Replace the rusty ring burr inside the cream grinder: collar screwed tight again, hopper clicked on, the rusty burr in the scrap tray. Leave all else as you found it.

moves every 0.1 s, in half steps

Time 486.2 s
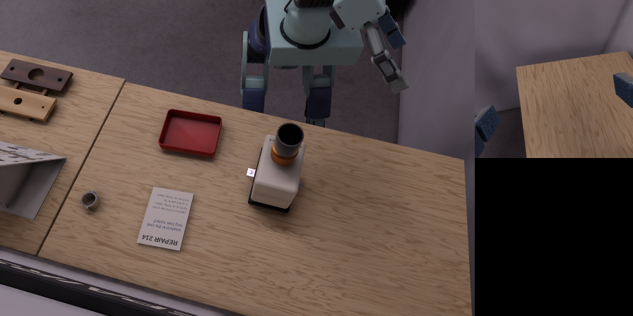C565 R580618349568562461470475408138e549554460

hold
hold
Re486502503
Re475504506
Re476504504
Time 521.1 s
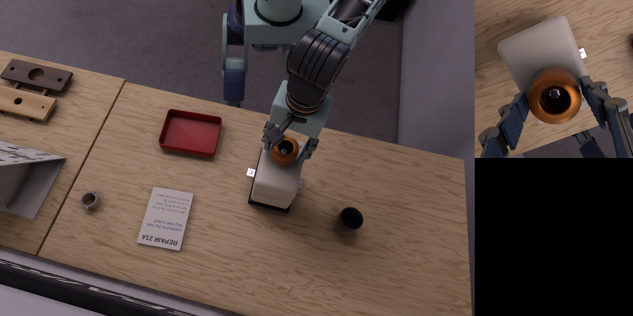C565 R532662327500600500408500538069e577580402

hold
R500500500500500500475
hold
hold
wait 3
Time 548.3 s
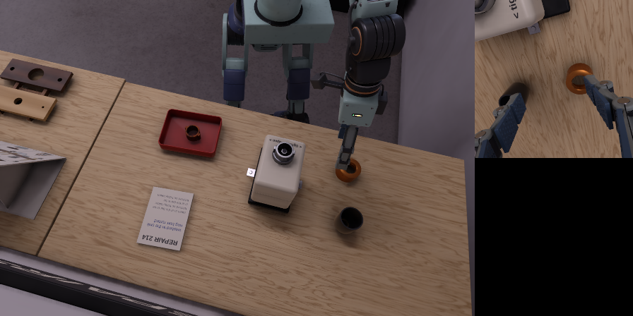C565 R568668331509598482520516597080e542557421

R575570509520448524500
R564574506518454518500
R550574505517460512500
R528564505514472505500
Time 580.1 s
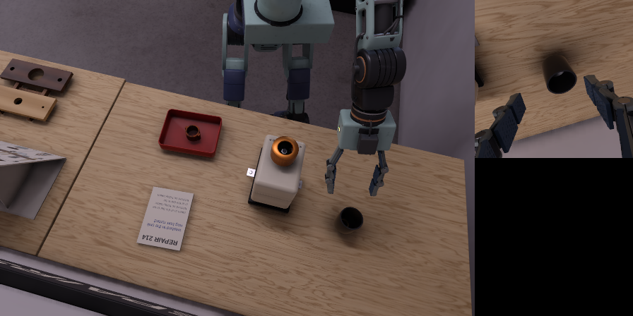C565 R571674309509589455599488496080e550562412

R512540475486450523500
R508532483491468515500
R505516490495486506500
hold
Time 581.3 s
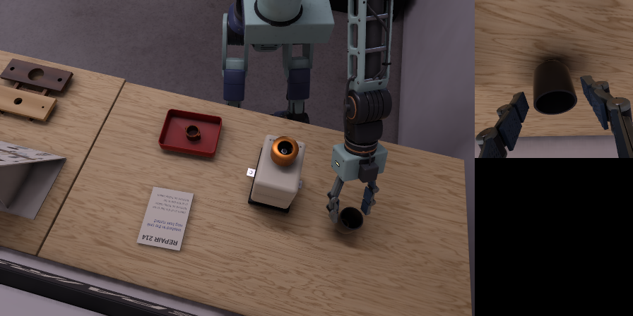C565 R574692300512587451597500524072e551572398

R506544474
R504530482
R503518490
R502508496
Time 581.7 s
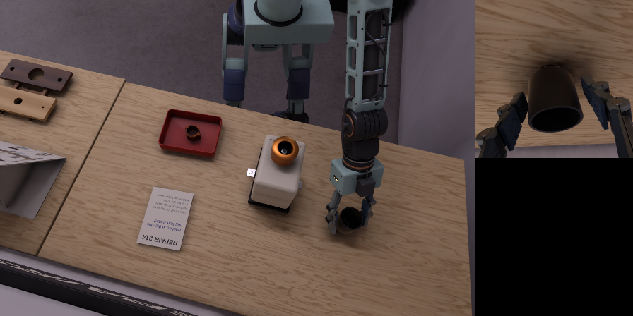C565 R575699295512587451597500524072e552578392

hold
hold
hold
R500500500500500500472
hold
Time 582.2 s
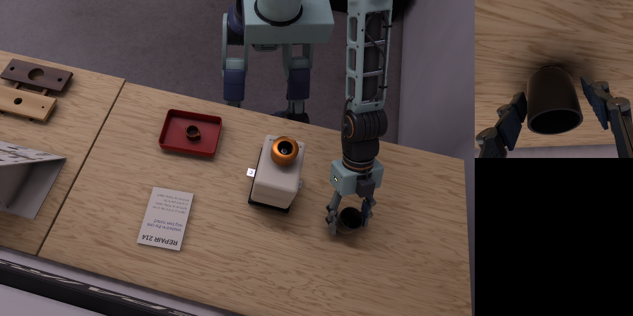C565 R575699295512586451597500524070e552578392

hold
hold
hold
hold
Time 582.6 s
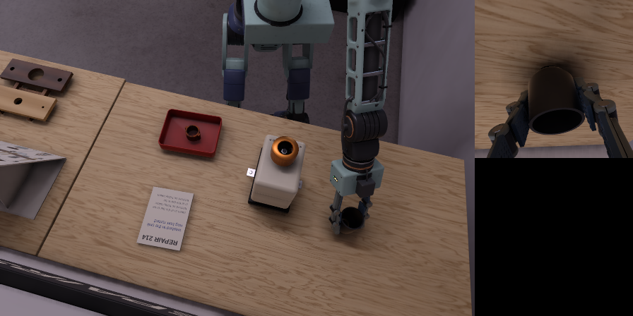C565 R575699295512587451597500524053e552578392

R498486500
R496460502
R489432509500504500500
R476416518500508500500
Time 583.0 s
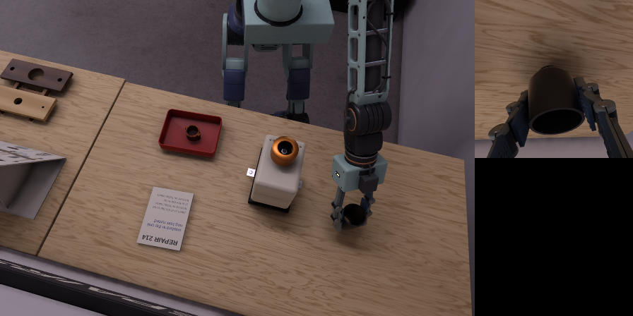C565 R574691296511586451597500523053e551574396

R463410527500510500500
R453412534500510500500
R446416537502510500500
R444420539502512500500
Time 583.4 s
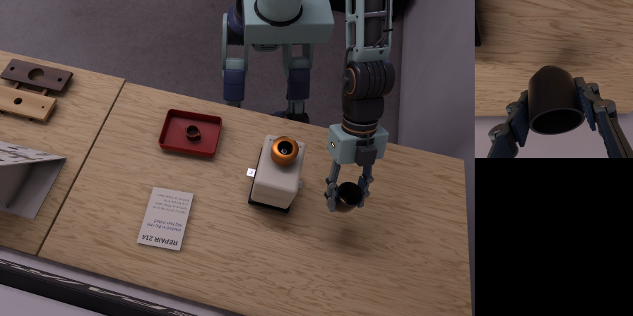C565 R564672303508586450599500515053e547563410

R442424543502512500500
R437428544500512502500
R435428546500512500500
R433430548502512500500
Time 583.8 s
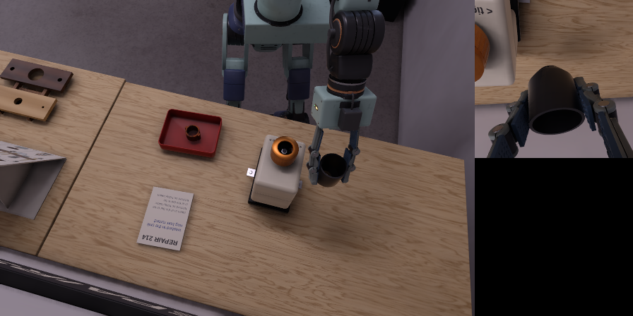C565 R551656313504586449600500507053e542555426

R431436548502512500500
R431442548502512500500
R436456544500510500500
R446478537500506502500
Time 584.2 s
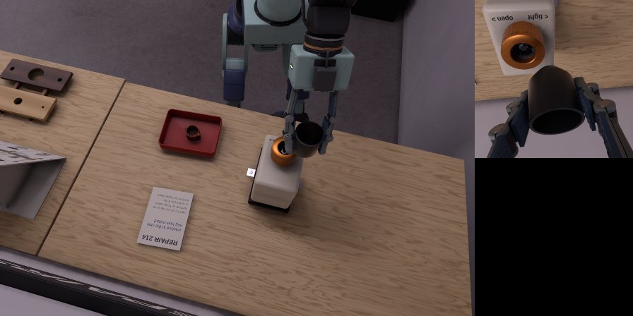C565 R537643323500586449600499499053e537551441

R461500526
R483520512502502500500
R496524502
hold
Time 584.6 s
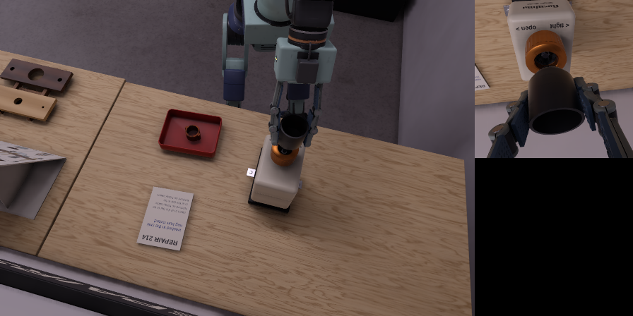C565 R532646326499587450600500497053e536551443

R500502500
hold
hold
R500512500
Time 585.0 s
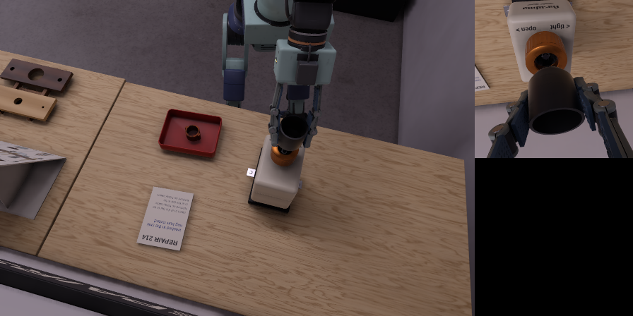C565 R532646326499587450600500497053e536551443

R498526500
R498526500
R500518500
R502514502
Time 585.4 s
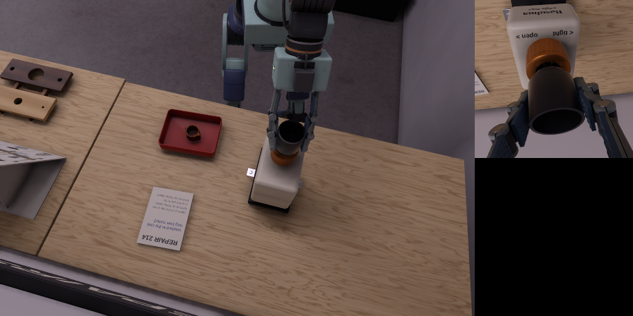C565 R532651327499587450600500497053e536551440

R500514500
R500512500
R500512500
hold
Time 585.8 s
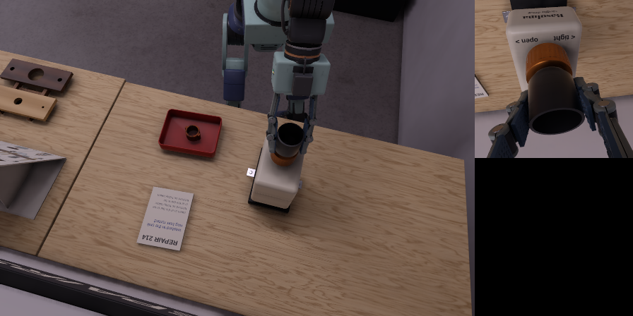C565 R532654327499587450600500497053e537551439

R500502500
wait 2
R500506500
R500512500
R500516500
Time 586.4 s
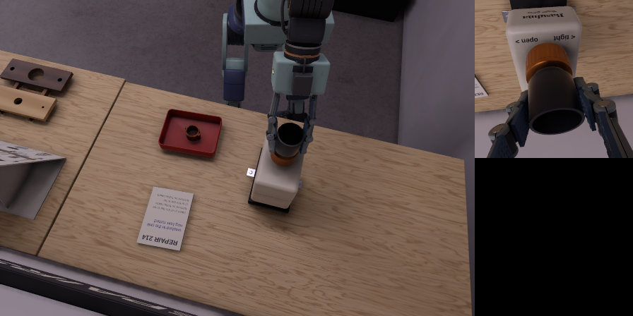C565 R532654327499586449600500497053e537551439

R500520500
R500524500
R500524500
hold
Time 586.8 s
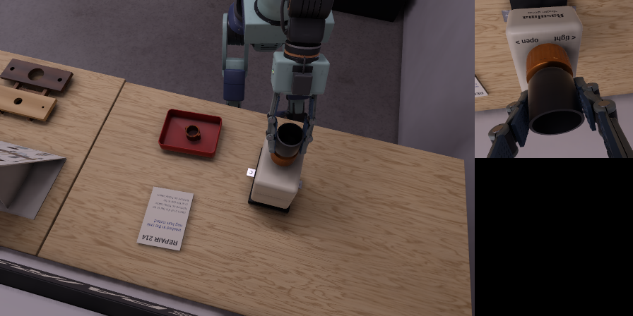C565 R532654327499586449600500497053e537551439

R500524498
hold
hold
R502516498
R500510498
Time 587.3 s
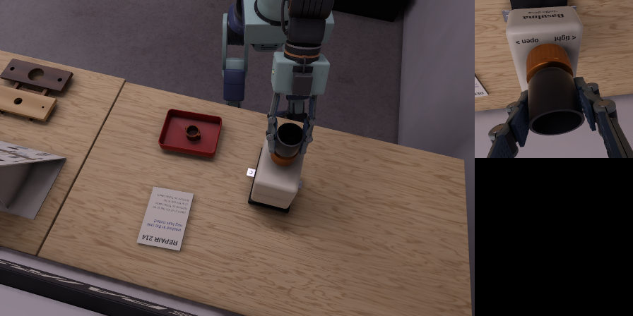C565 R531654327498586449600500497053e537551439

R500504498
R500500498502500500500
R500496500
hold
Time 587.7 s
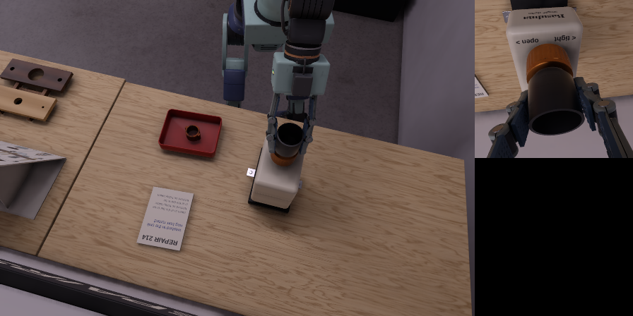C565 R531654327498586450600500497053e537552439

hold
R500496498500500500531
R502498500
hold
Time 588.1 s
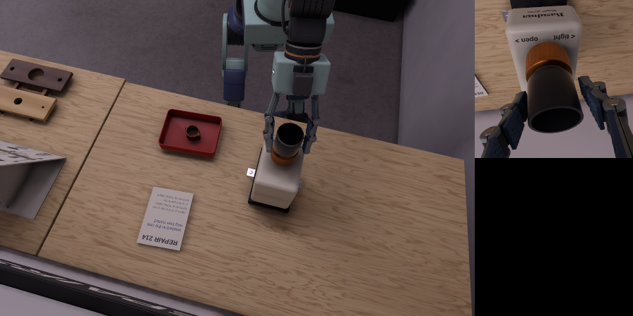C565 R532654327498586450600500497073e537551439

R500498504
R499478512
R500456526
R502434540
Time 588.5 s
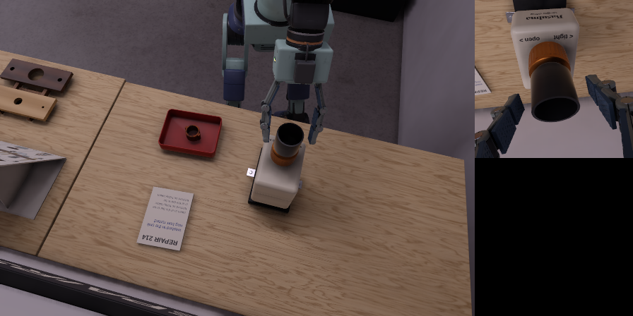C565 R532647331498586450600500497084e536551444

R502420546
R502420546
R502430540
R501446532
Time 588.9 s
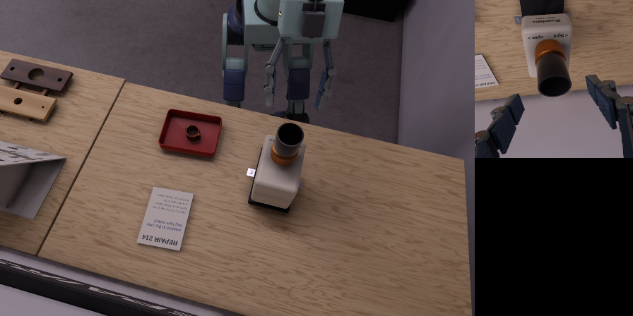C565 R532631340498586449600500497084e533550460

R500460522e487502529
R499480510
R500494502
hold
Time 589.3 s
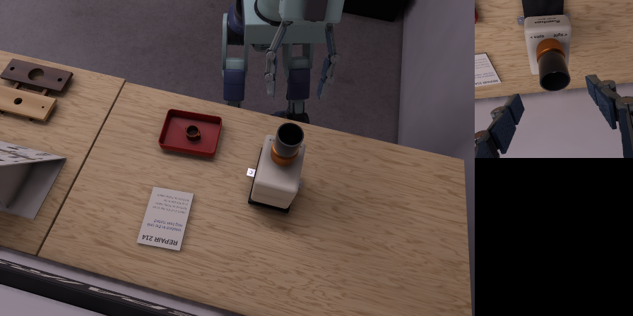C565 R532627342498586450600500497084e531550464

hold
hold
hold
hold
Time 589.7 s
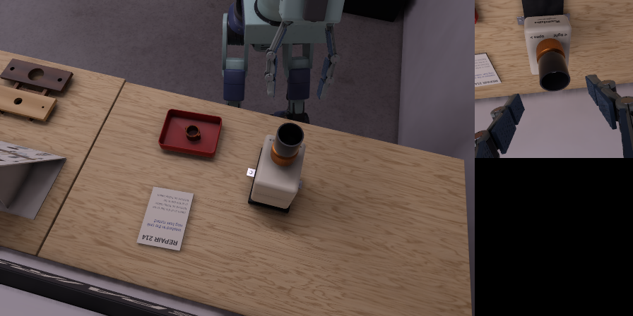C565 R532627342498586450600500497084e531550464

hold
hold
hold
hold
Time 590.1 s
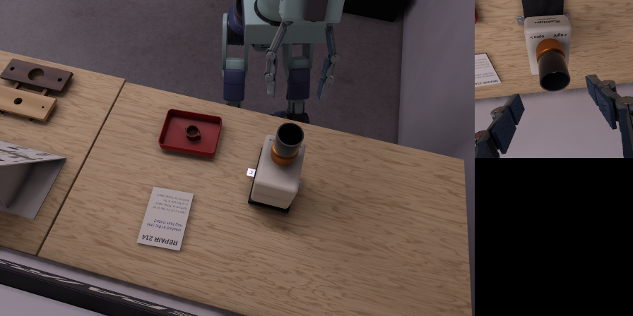C565 R532627342498586450600500497084e532550464

done
